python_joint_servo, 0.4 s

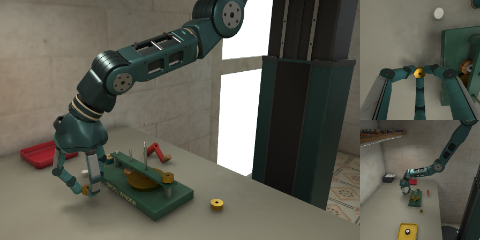R joints 0 19 56 -24 -39 -142, 528 -26 40, -1 0 -100, -92 40 0, 20, tips 0 -19 152, 16 9 153, -16 9 152. Torso joints 834. Base. Camera 628 484 340, -51 -80 -31, -84 54 0
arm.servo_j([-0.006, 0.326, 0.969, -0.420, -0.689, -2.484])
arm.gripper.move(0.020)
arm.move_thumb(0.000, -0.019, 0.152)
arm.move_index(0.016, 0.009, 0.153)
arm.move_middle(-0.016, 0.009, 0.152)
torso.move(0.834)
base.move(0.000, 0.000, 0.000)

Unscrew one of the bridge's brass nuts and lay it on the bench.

arm.servo_j([-0.004, 0.323, 0.968, -0.422, -0.683, -2.481])
arm.gripper.move(0.006)
arm.move_thumb(0.000, -0.013, 0.150)
arm.move_index(0.009, 0.002, 0.149)
arm.move_middle(-0.011, 0.005, 0.150)
